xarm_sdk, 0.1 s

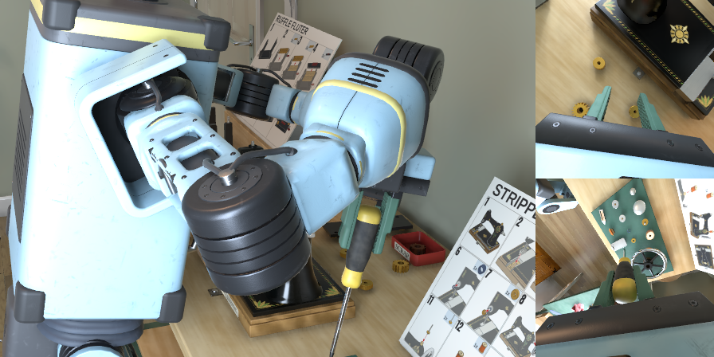R 216 -419 287, -23 -1 -97, 94 -26 -22, 29. L 428 31 66, -44 -28 -85, -54 84 1, 46. Base. Camera -176 -1207 696, 31 88 -35, 94 -33 0
right.set_servo_cartesian([216.1, -418.7, 286.9, -167.5, 3.7, 75.3])
right.set_gripper_position(224)
left.set_servo_cartesian([428.2, 31.4, 66.4, 179.6, -31.5, -147.0])
left.set_gripper_position(353)
base.move(0.0, 0.0, 0.0)

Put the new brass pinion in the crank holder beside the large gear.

right.set_servo_cartesian([216.1, -418.6, 287.3, -167.5, 3.7, 75.3])
right.set_gripper_position(0)
left.set_servo_cartesian([428.2, 31.3, 66.3, 179.4, -31.3, -146.7])
base.move(0.0, 0.2, 0.0)
